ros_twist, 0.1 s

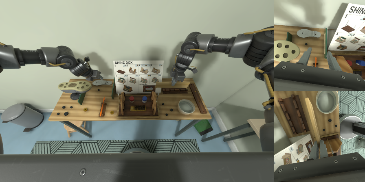R 576 -259 1046, 0 2 -100, -100 -1 0, 7. L 636 283 1044, 49 -8 -87, -17 -99 0, 52. Base. Camera 124 -1 1564, 60 -1 -80, -1 -100 0

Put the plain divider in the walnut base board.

right_twist: {linear: {x: -0.043, y: 0.232, z: 0.041}, angular: {x: 0.06, y: -0.01, z: 0.00}}
right_gripper: {position: 0.000}
left_twist: {linear: {x: 0.000, y: 0.000, z: 0.000}, angular: {x: 0.00, y: 0.00, z: 0.00}}
left_gripper: {position: 0.052}
cmd_vel: {linear: {x: 0.000, y: 0.000}, angular: {z: 0.00}}
